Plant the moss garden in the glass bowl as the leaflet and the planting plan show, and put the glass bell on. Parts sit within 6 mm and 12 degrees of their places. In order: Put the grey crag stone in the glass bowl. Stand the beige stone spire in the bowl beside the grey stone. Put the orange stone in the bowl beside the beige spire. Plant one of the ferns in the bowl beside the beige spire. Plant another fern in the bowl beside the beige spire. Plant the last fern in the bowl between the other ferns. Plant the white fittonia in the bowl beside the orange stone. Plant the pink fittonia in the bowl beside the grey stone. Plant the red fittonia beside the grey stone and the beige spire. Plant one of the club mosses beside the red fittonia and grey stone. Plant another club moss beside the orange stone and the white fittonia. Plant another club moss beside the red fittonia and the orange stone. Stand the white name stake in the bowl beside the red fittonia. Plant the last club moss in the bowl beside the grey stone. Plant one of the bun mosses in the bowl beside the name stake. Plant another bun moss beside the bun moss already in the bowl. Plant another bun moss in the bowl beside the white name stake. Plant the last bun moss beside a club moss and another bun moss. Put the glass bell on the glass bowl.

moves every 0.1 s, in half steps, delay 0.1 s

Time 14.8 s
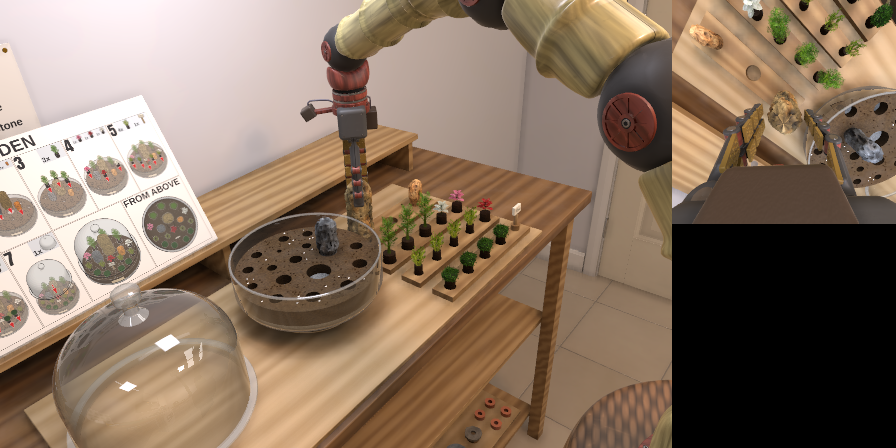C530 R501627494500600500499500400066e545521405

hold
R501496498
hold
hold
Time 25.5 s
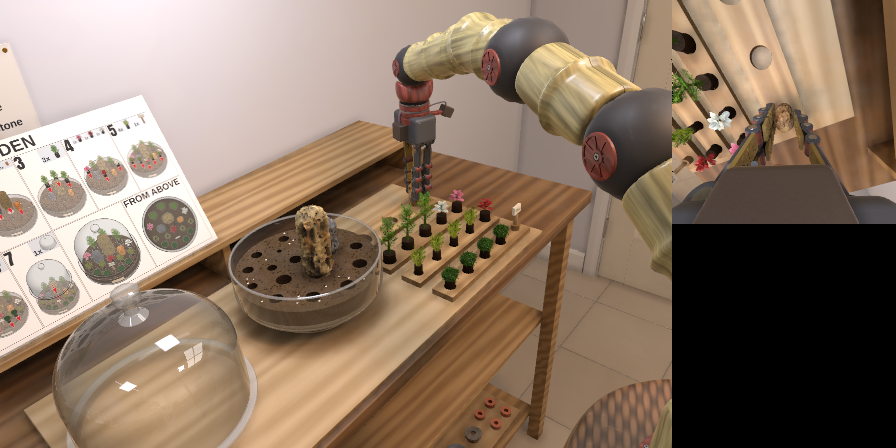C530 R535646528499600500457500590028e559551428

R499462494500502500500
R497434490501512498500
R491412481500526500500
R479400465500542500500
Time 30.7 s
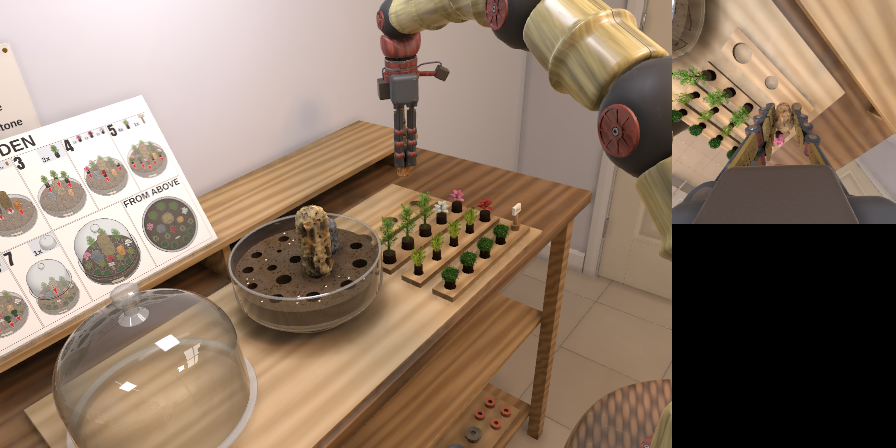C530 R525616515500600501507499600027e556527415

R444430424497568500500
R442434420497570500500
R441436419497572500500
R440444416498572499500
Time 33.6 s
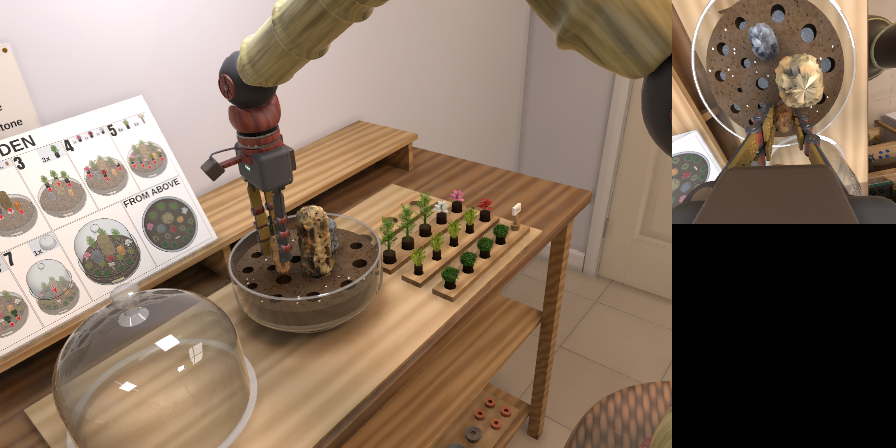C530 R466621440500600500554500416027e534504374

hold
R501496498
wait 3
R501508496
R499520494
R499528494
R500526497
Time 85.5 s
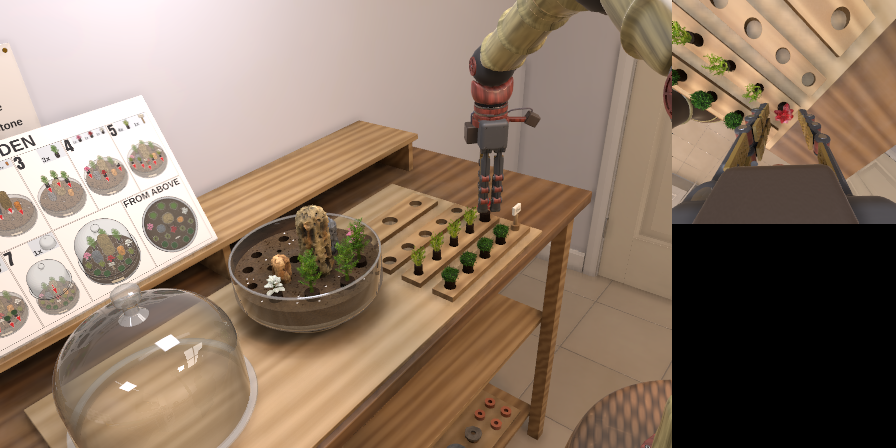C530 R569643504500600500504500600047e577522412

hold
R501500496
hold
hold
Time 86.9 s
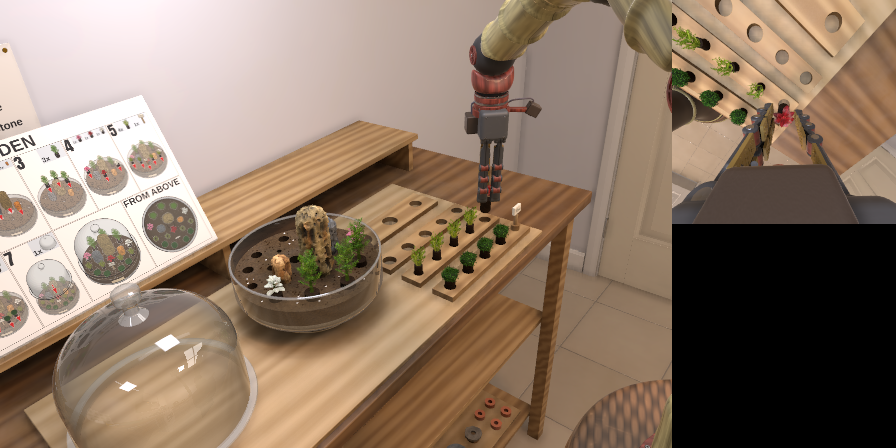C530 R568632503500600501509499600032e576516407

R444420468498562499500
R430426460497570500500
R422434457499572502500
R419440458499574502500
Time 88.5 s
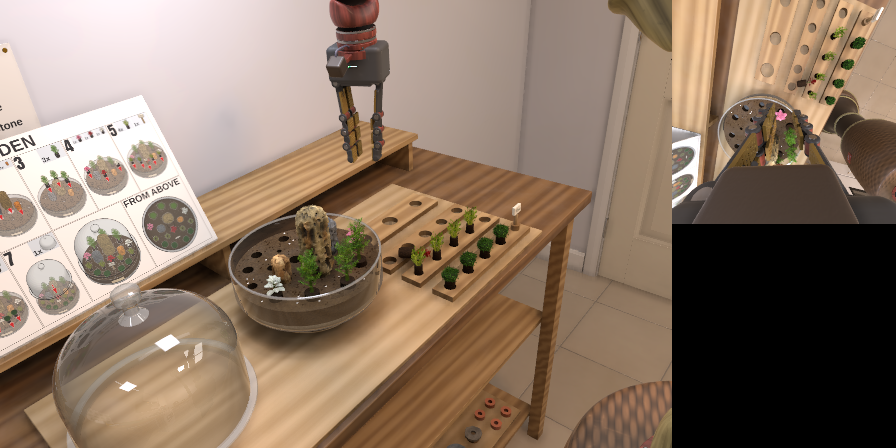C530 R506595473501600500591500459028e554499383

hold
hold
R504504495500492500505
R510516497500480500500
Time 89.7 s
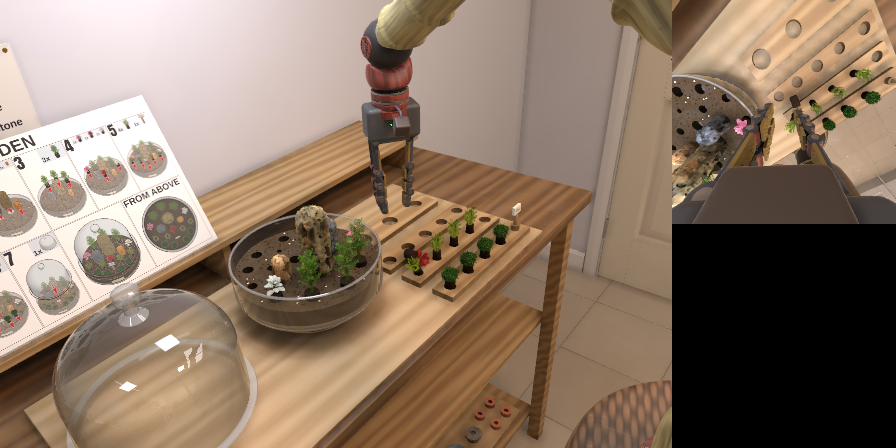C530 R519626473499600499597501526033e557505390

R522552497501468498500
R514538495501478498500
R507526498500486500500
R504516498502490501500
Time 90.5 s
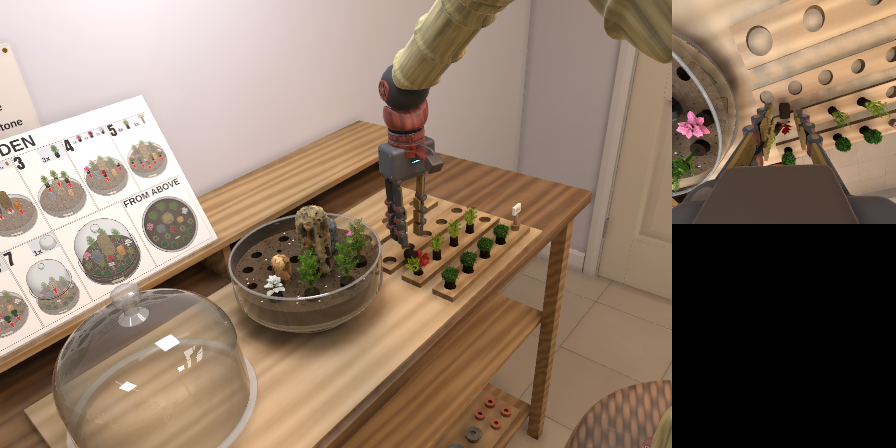C530 R524639473500600500587500549032e557509393

R501508498
R500520500
R501530498
R501534498
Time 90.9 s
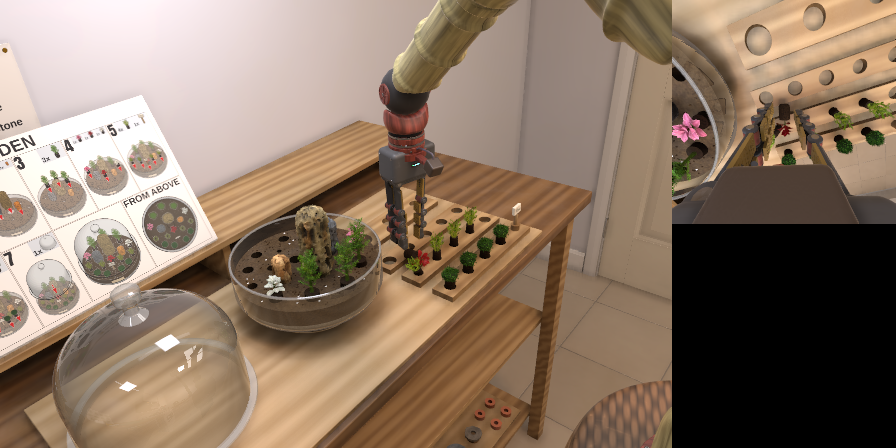C530 R524642473500600500587500549033e556511395

R502532497
R502524497
R501516496
R501514496500498500480
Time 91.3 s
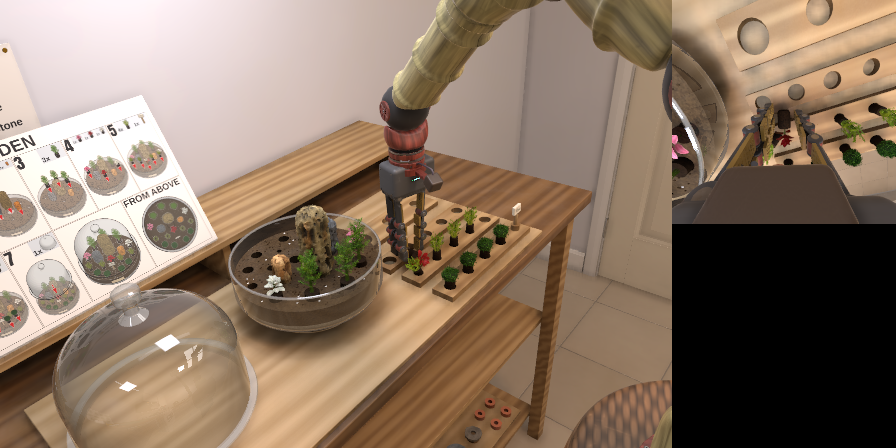C530 R524649473500600500587500549032e555514397

hold
R501500498500500500500
hold
hold
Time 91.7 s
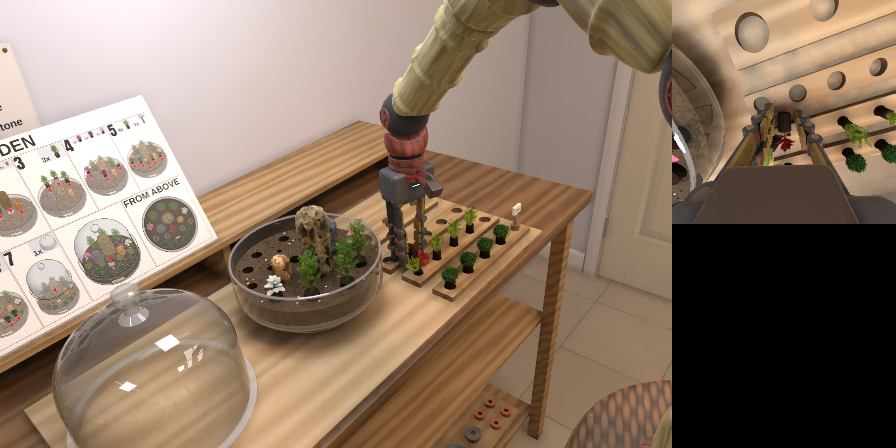C530 R524651473500600500587500549030e555515398

hold
hold
hold
R501492498
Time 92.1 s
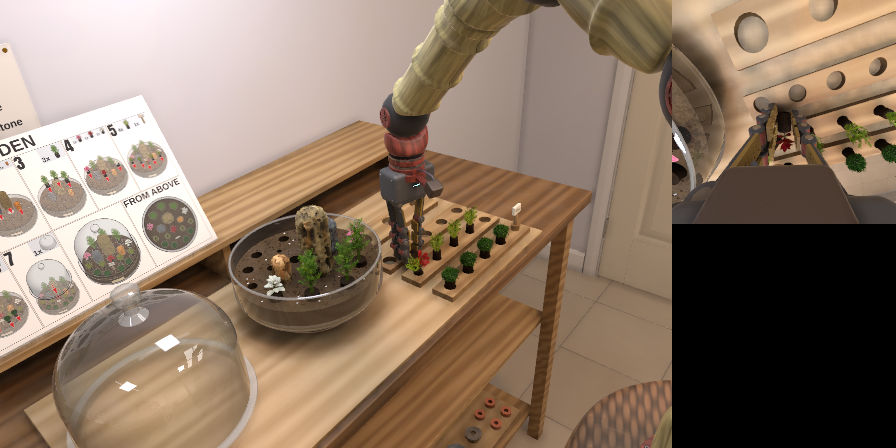C530 R524651473500600500587500549020e555515397

R502478497
R504458498
R505432496
R506416495500502500500
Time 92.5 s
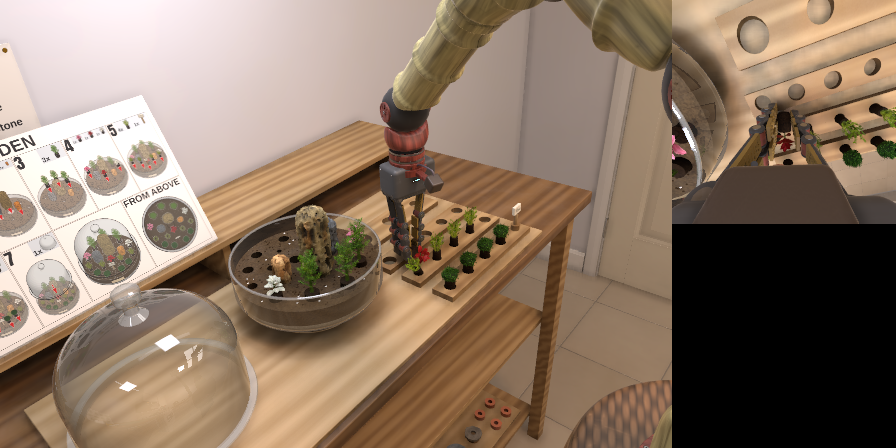C530 R524647473500600500587500549020e556513396

R506414485500508500500
R507428470498516499500
R504452448498532499500
R501474428500546500500
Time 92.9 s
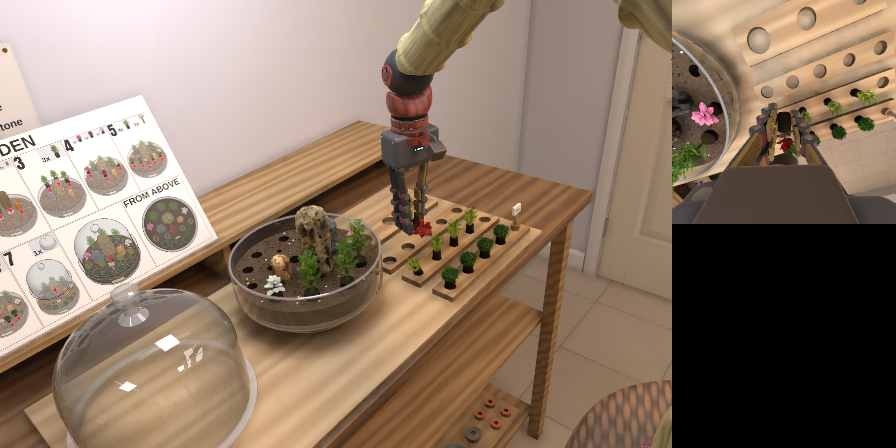C530 R525629469500600500591500541020e560502385

R500488413500556500500
R499494410498558499500
R501500411497558500500
R499508417497554500500
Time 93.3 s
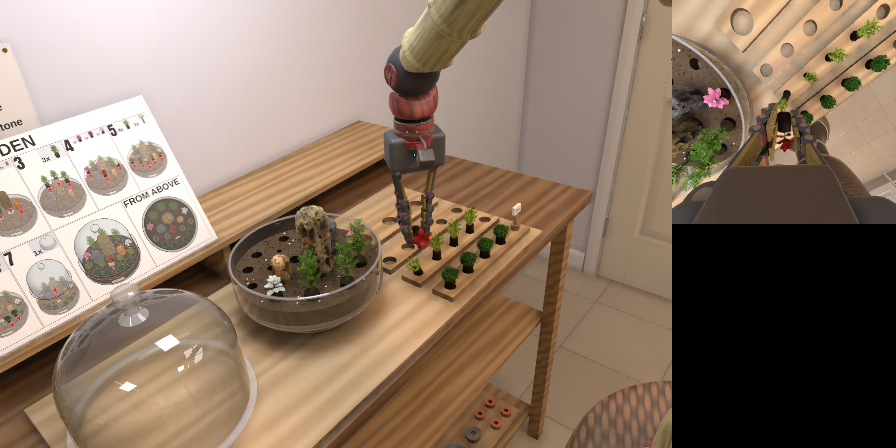C530 R525628452500600501600500502020e562495373

R496522438497540500500
R493538460498524499500
R491558481500512500500
R490572493
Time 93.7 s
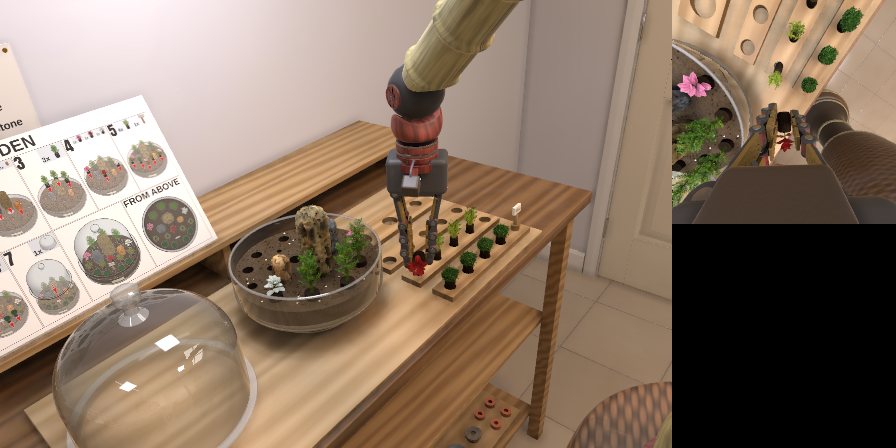C530 R524634440501600500597499476020e560496372

R494564498
R500550497
R502532497
R504520495
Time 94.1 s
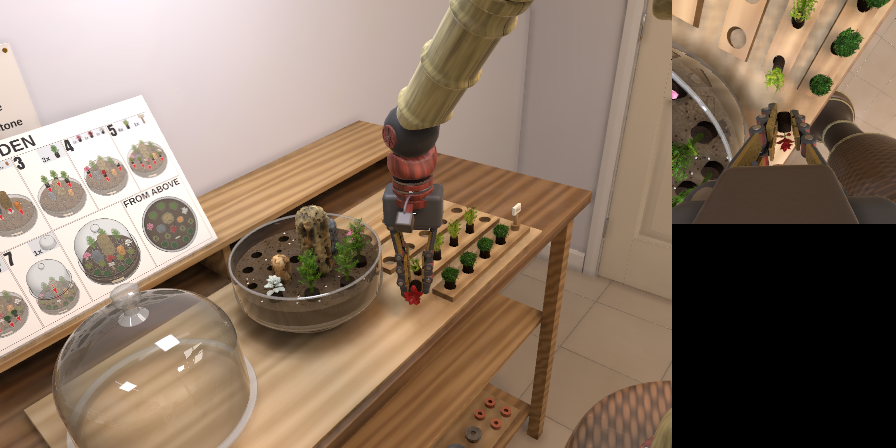C530 R522647441500600500597500476020e557501377

hold
R500500497
hold
hold
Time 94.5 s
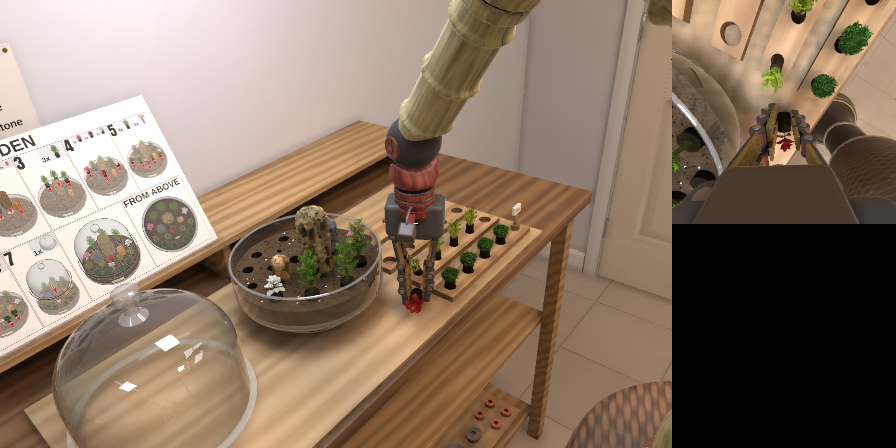C530 R522650440500600500597500476020e556502378

R502504497
R504510498
R502512497
R501508498500500500511
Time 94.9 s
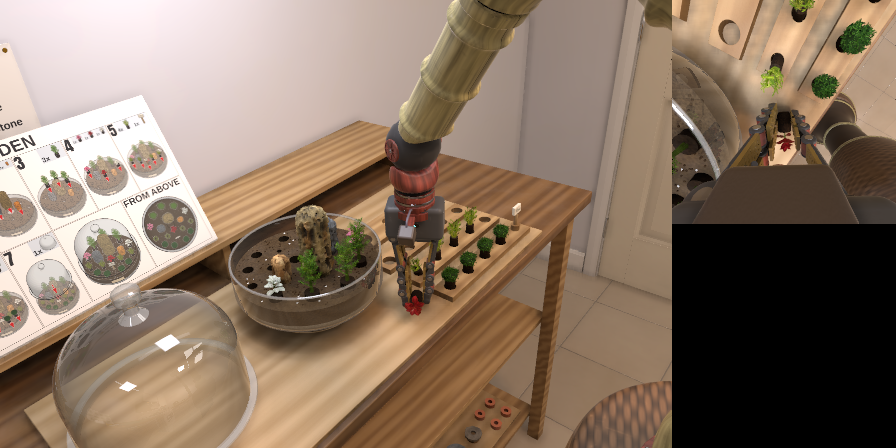C530 R523652440500600500597500476020e556503379

hold
R501498498
hold
hold
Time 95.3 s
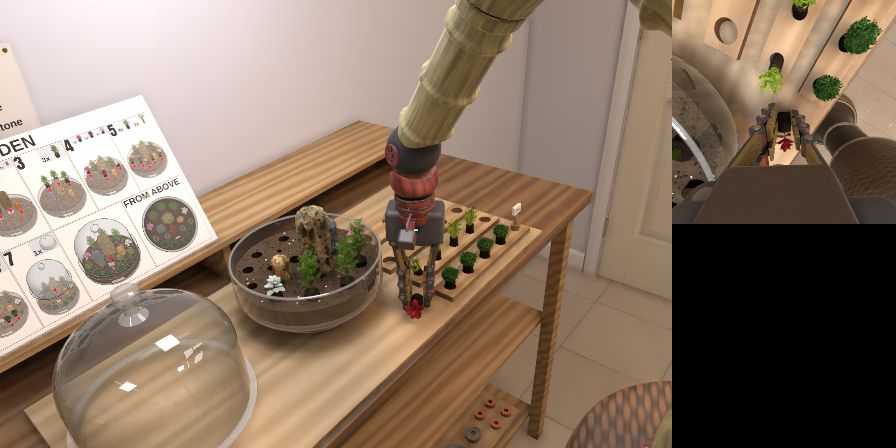C530 R523653440500600500597500476020e555504380

hold
hold
hold
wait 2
R500480497
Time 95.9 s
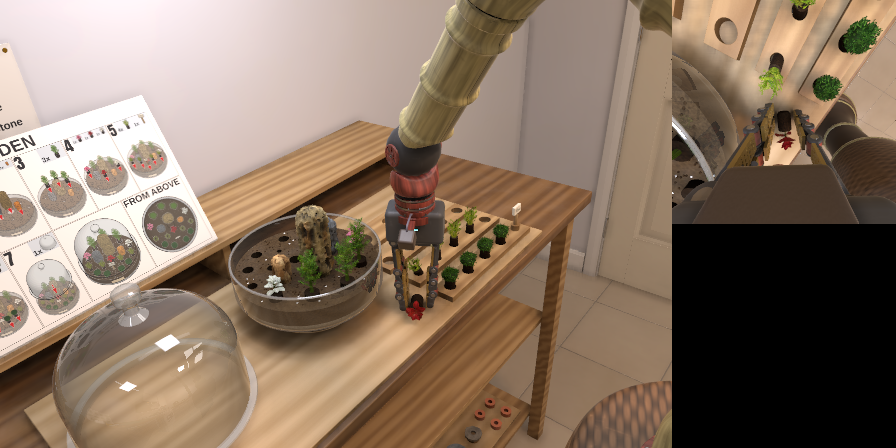C530 R523653440500600500597500476031e555504380

R500462497
R501442498
R502436494
R500444490507500498500
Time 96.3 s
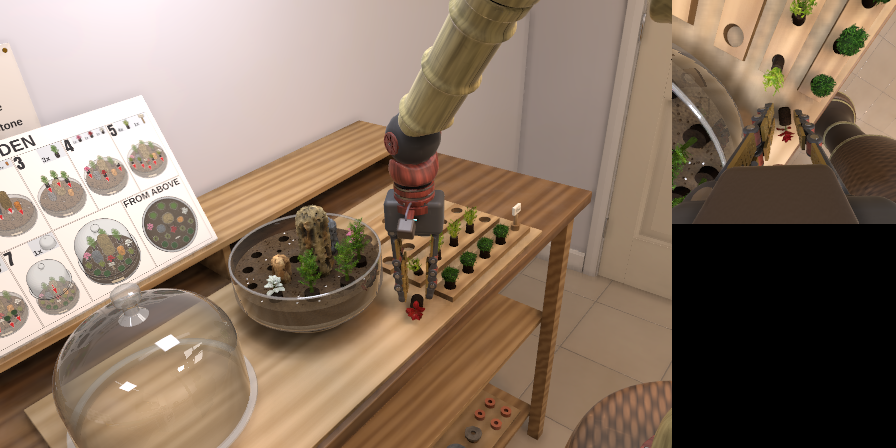C530 R523645440500600501597500476031e558499375

R497466483515500496500
R497488473528500493500
R498500466534500491500
R494506461540498490500
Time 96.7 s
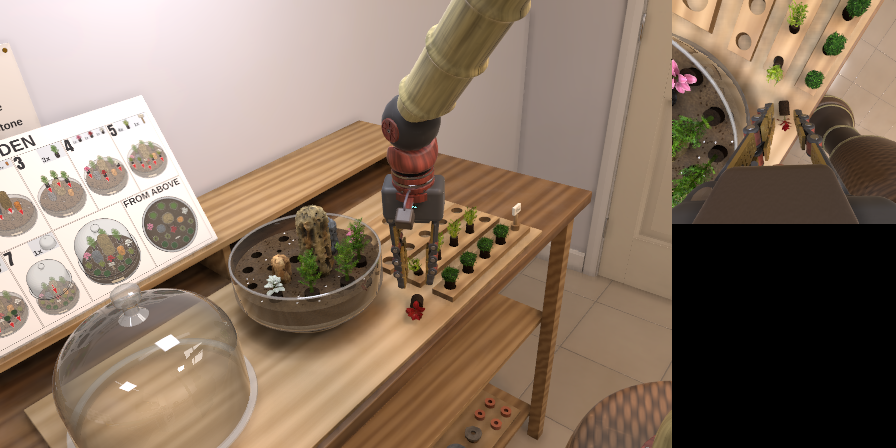C530 R522639437504599515597500476031e559495363

R494508461540498490517
R494508461539498491500
R493508465536498492500
R495506474529498494500
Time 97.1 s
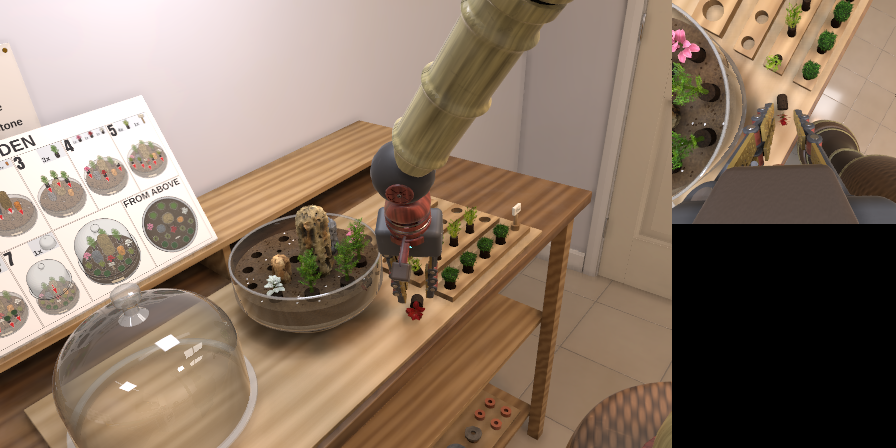C530 R520641429510591541597500477034e560498351

R497502480522498497500
R498500486515500496500
R497500490511500498500
hold
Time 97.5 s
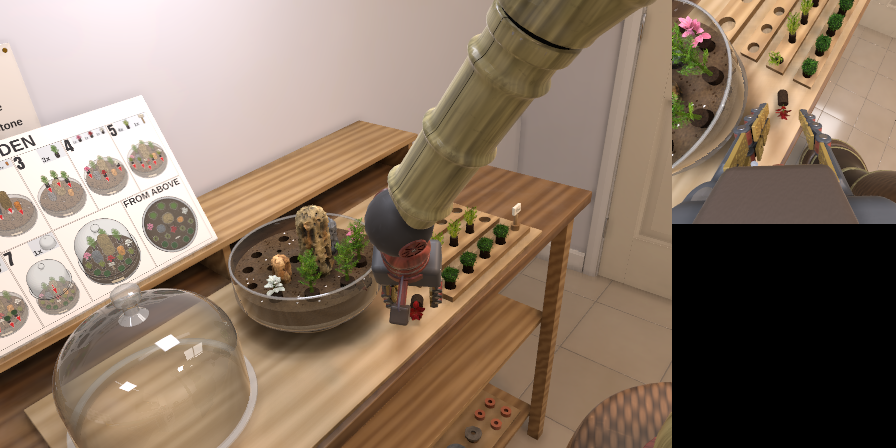C530 R519642425513583555597500478048e560503346

hold
hold
hold
hold
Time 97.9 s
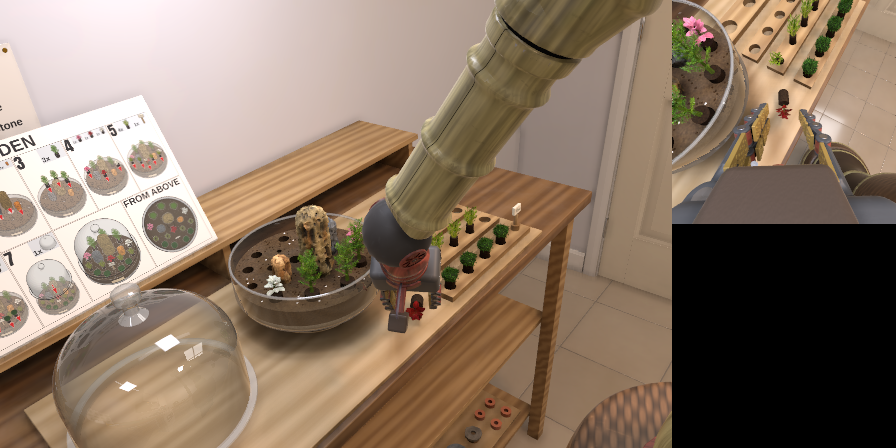C530 R519642424512582556598500478048e560503345

R504498501
hold
R503498500
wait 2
R502512507
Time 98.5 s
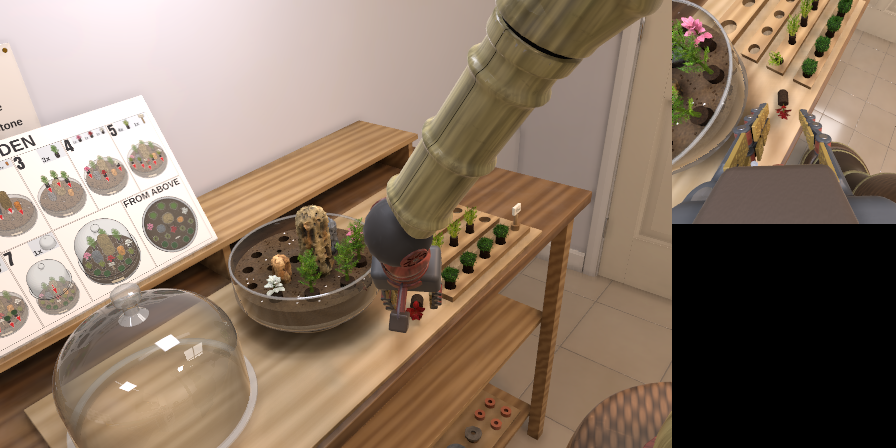C530 R519643424512582556598500478048e560503345

R504526515
R505532521
R505528521
R505522516
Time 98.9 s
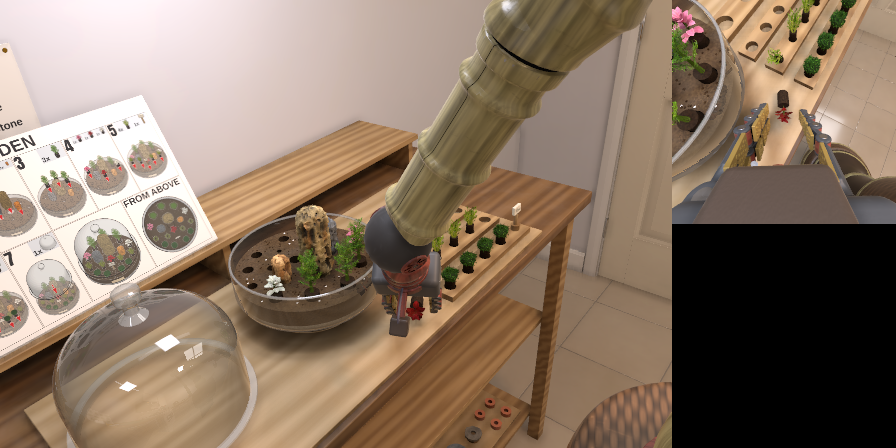C530 R519648428513582555597500478048e557507350

R506516512501500498476
R502506507
hold
hold
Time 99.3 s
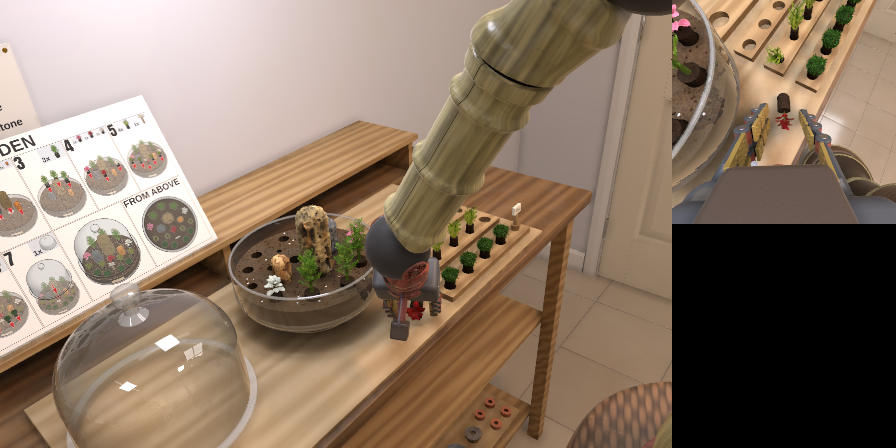C530 R520652430513582556597499478048e556509351

hold
hold
hold
hold
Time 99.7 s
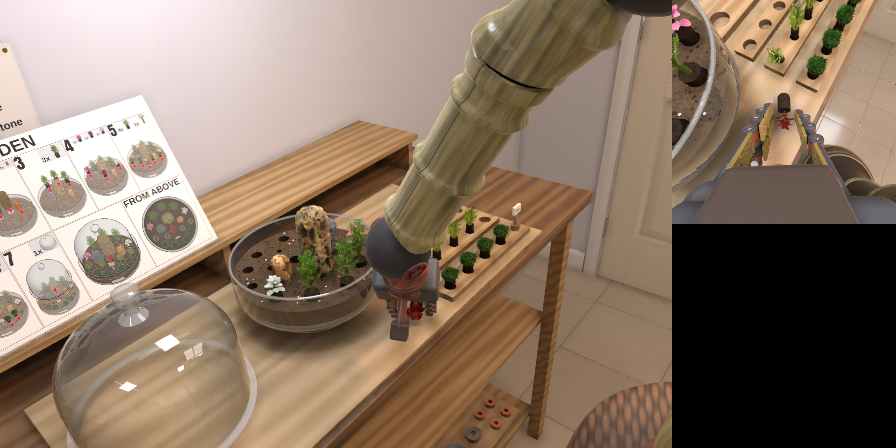C530 R520652430513582556597500478032e556509351

hold
R503498500500500500491
R503494500
R503480500
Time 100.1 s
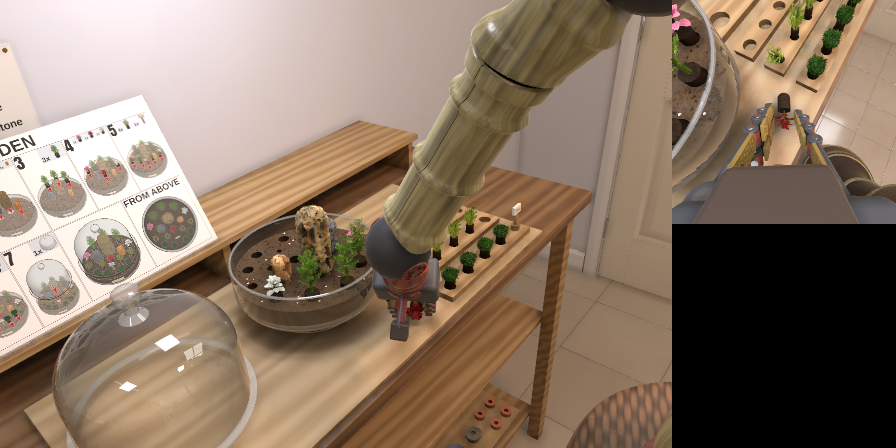C530 R520651430513582556598500478032e556509351

R503460500
R501438498
R501422498
R501416498
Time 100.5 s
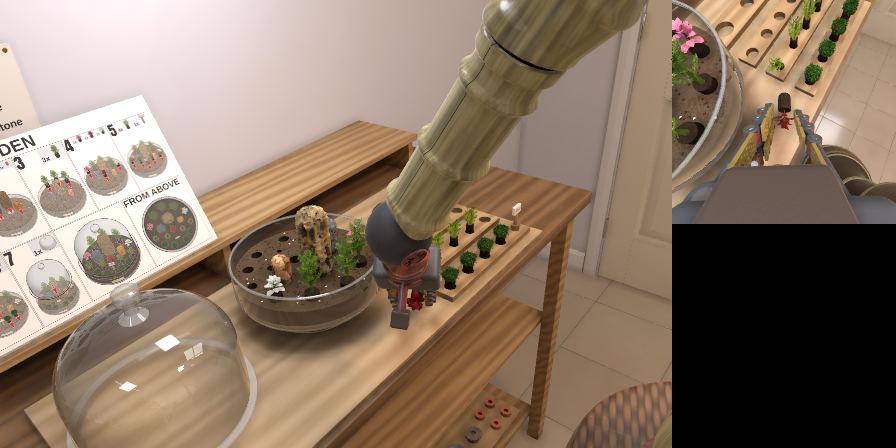C530 R520642430513582556598500478031e561502347

R502416501499500502500
R501424508494502505500
R504434518490504510500
R506458532483508517500
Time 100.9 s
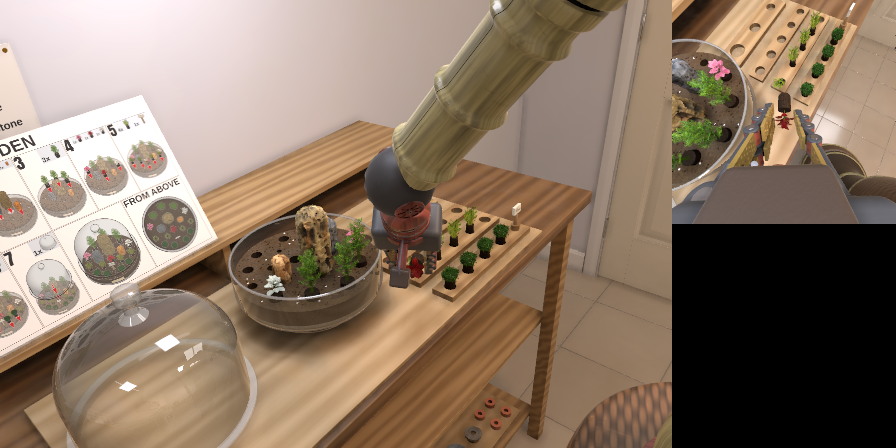C530 R520626431510584554597502478031e568494342

R508478543475512524500
R508492550471512526500
R507496555473512527500
R508498553473514527500
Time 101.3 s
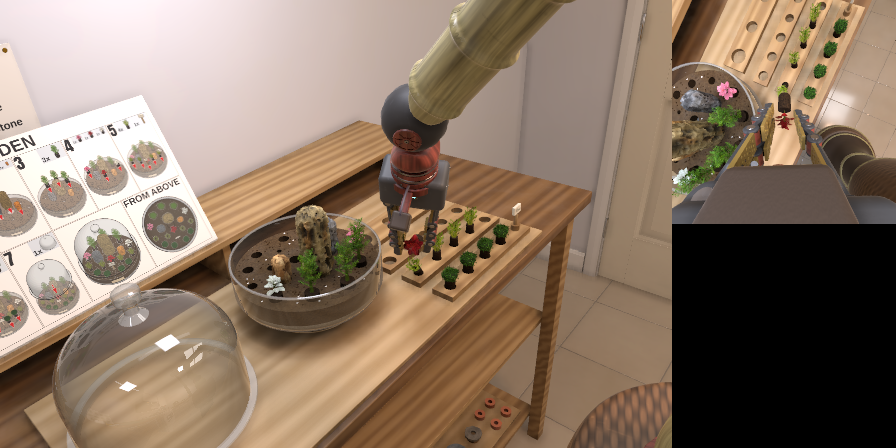C530 R521622440500593538594513469031e568489351

R508496550470514527500
R506496549470514527500
R506496549469514525500
R506496549469514525500
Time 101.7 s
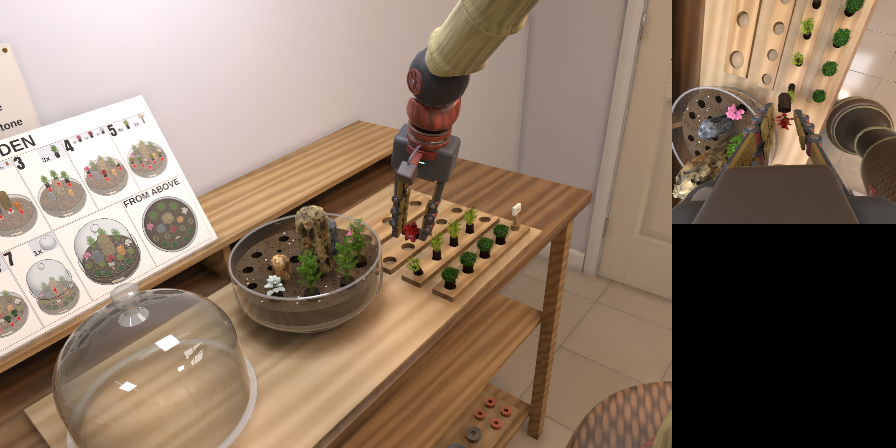C530 R523622452484597517586522455031e568491366

R506496549468514523500
R506496549466514522500
R507496548467514521500
R507496548467514521500
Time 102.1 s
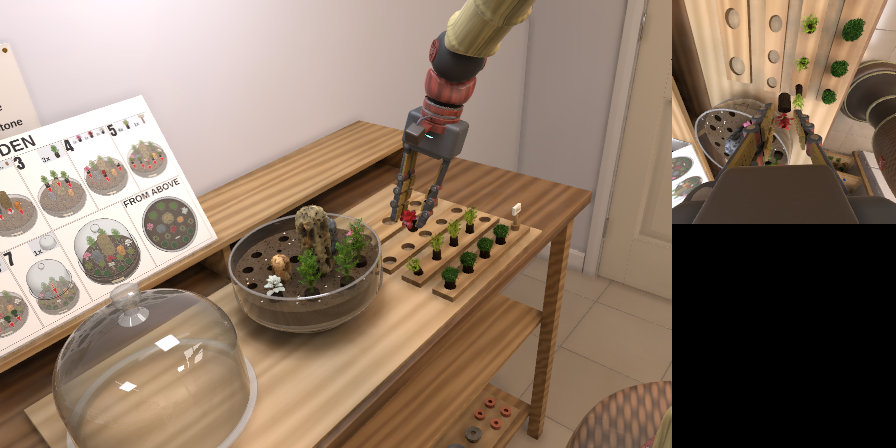C530 R524622463469595496577522441031e569499384

R507494548466512519500
R507494548464512518500
R507496548463512517500
R507498548464512515500
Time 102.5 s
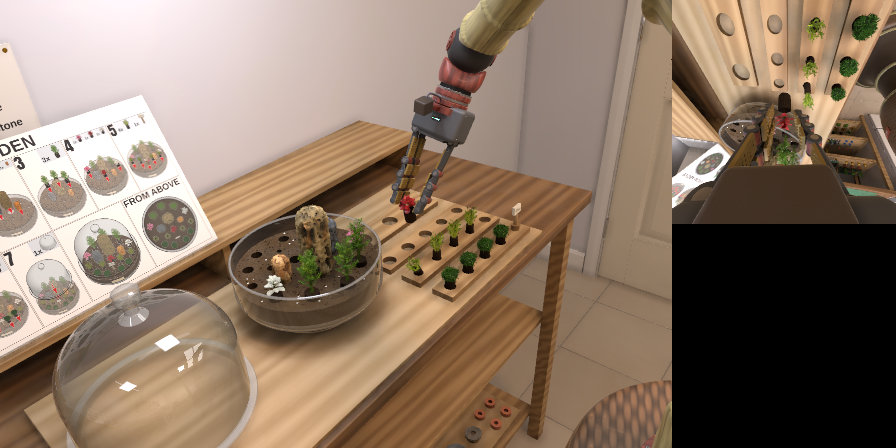C530 R526622473457588478570517430031e572508398

R507502548464512515500
R506514539468510513500
R505532531473508510500
R503554517484506505500
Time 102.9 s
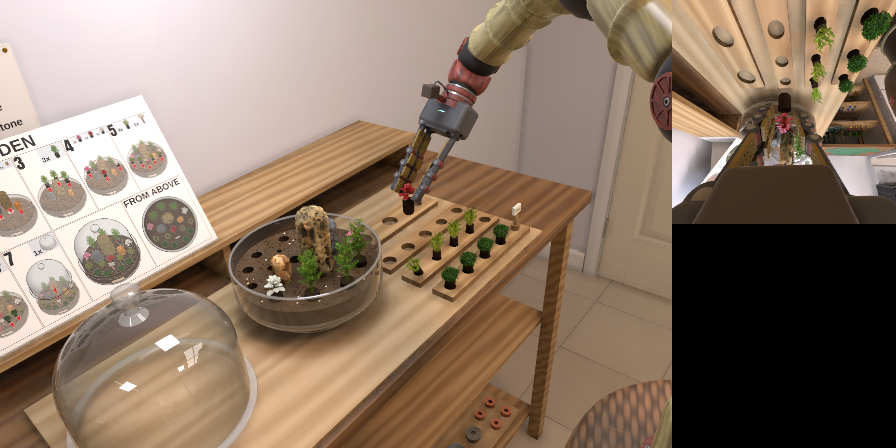C530 R527624484445573459562503422031e575530419

R502568504
R501562496497502500500
R500548493
R501534496501500498500
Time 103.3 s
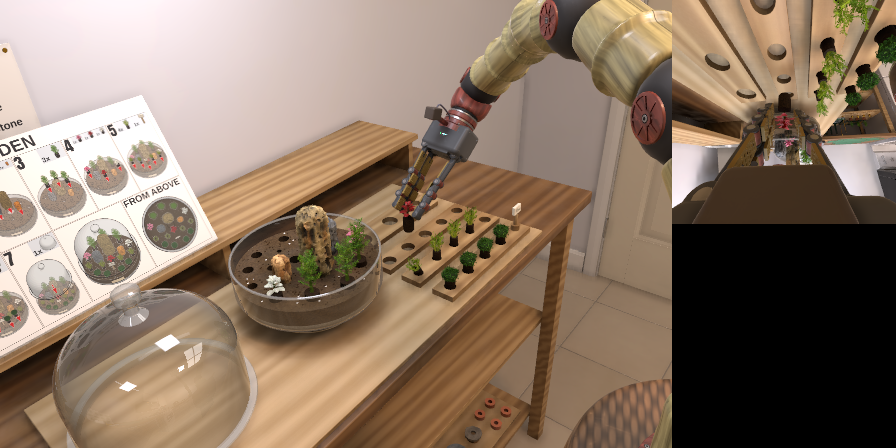C530 R527637486443569456561500420031e575540424

R502522497
R501508498
hold
hold
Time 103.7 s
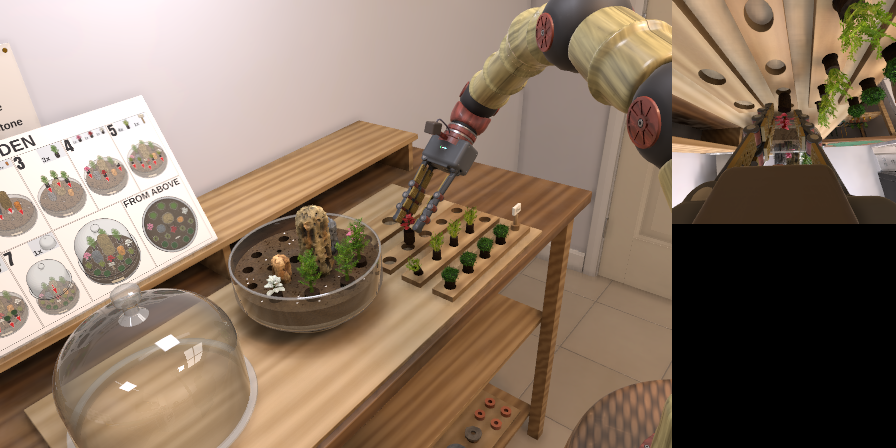C530 R527642486443570456561500421031e575541424

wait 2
R501496496
R499496494
hold
R500494497
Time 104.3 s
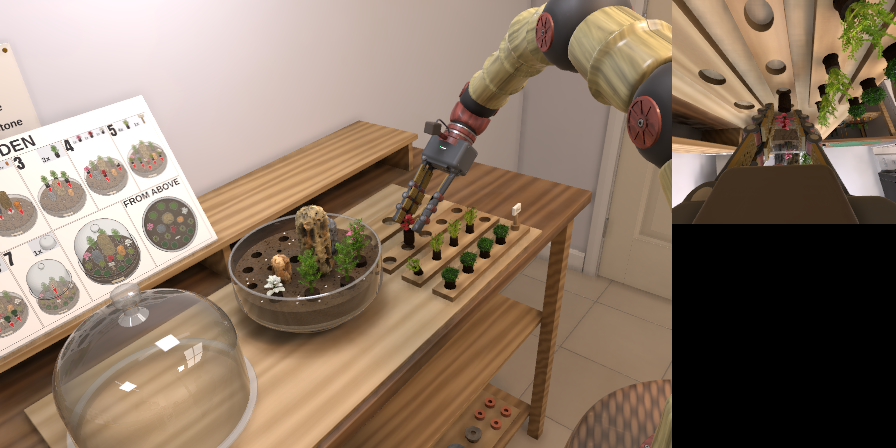C530 R527642486443570456561500421031e575541424

hold
hold
R501504496
R498512496
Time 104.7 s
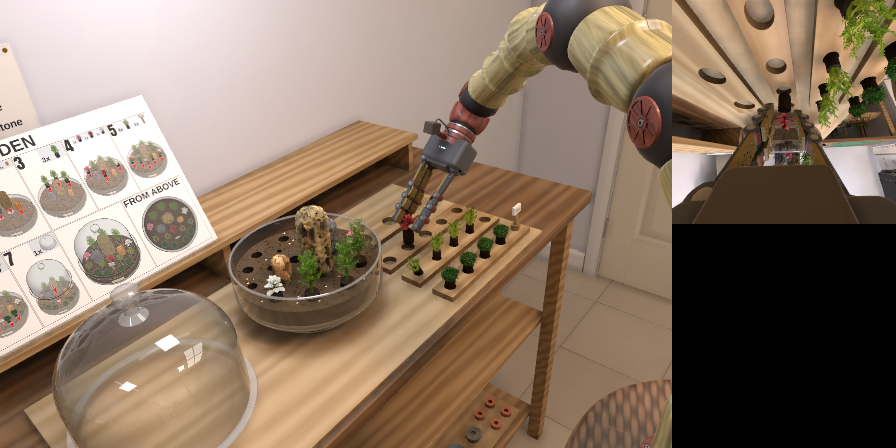C530 R527641486443570456561500421031e575541424

R498516496
R500512497
R502510497
R502506497500500500515
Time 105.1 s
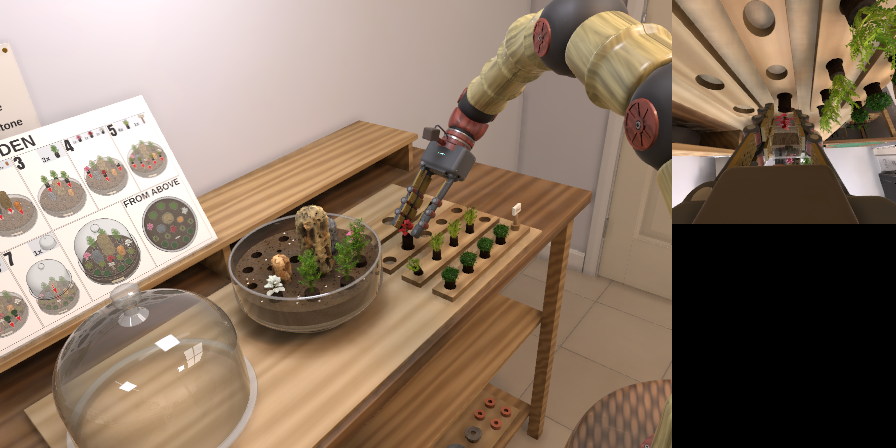C530 R527645486443570456561500421031e575543425

hold
hold
R501496496
R501496496
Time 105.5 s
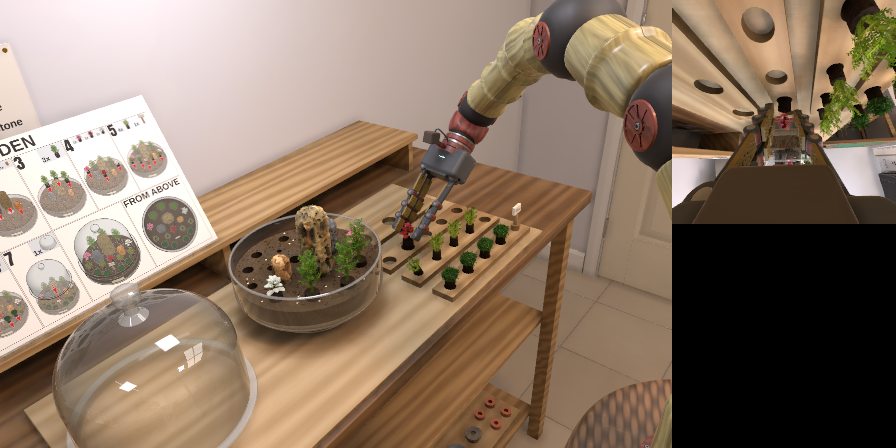C530 R527646486443570456561499421034e575544425

hold
hold
hold
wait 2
R503478500
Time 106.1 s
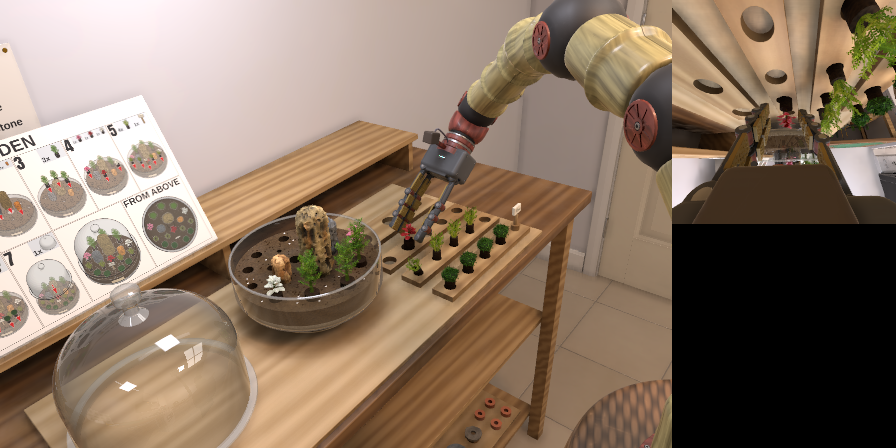C530 R527646486443570456561499421046e575544425

R504460501
R507438500503500500500
R508434499504498498500
R504444498512496494500
